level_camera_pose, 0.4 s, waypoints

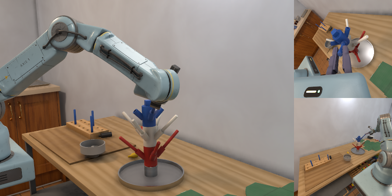R 31 207 1012, -2 39 92, 94 33 -12, 10. Base. Camera 521, 0 20 98, 100 3 0
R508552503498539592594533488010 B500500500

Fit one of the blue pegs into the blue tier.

R507554505497539592594533489000
